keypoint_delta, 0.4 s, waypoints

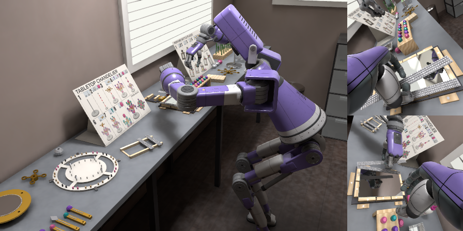R 102 623 1899, 0 100 0, -87 0 -49, 35, tips 15 22 125, 23 71 125, 6 72 126, -10 40 66. L 3 740 1732, 3 100 7, -28 8 -96, 6, tips 18 -31 107, 18 -61 109, 7 -44 66, -10 -41 59. Base. Camera 827, -1 45 89, 100 3 0

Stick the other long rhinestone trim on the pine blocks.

R500500500504501503496501498t500499500i500499500r500500500 L533528586510498502515499487t499498498i501505497m500500500r500500500 B500500500
